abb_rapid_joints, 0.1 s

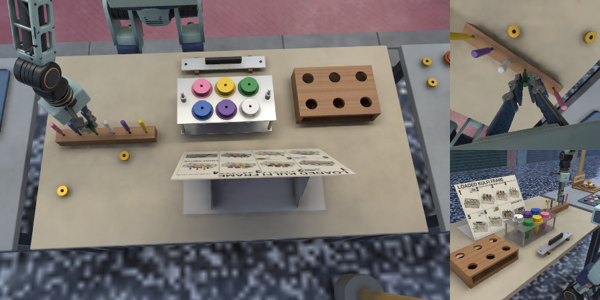R joints 16 35 -6 110 6 36 -74, 466 -159 110, 0 1 -100, 75 -66 0, 11. Torso joints 405. Base. Camera 866 207 1022, -32 2 -95, 5 100 1
MoveAbsJ [15.6,35.0,-5.6,109.7,6.0,35.6,-73.9], vmax, fine, tool0;
g_MoveTo 11.4;
Set_torso [404.7];
Set_base [0.0,0.0,0.0];

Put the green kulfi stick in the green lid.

MoveAbsJ [15.5,33.8,-5.7,109.7,5.8,36.9,-73.7], vmax, fine, tool0;
g_MoveTo 6.7;
Set_base [0.0,0.1,0.0];
